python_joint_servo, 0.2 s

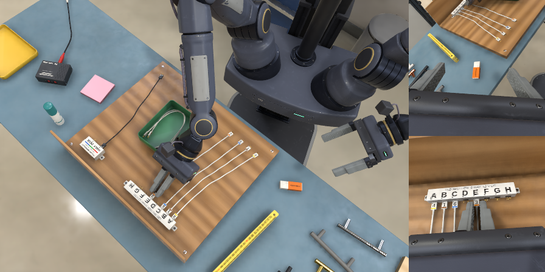R joints 0 37 6 105 61 -37 118, 623 -232 17, 76 -24 -61, -30 -95 0, 10. L joints 12 -6 1 132 54 39 42, 382 144 122, 49 -66 -57, -87 -30 -39, 110. Torso joints 440. Camera 803 -56 870, -40 -13 -91, -40 92 4
right.servo_j([0.001, 0.652, 0.109, 1.839, 1.066, -0.648, 2.056])
right.gripper.move(0.010)
left.servo_j([0.203, -0.102, 0.013, 2.312, 0.942, 0.686, 0.736])
left.gripper.move(0.110)
torso.move(0.440)

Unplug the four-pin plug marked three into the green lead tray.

right.servo_j([0.002, 0.656, 0.108, 1.834, 1.066, -0.646, 2.055])
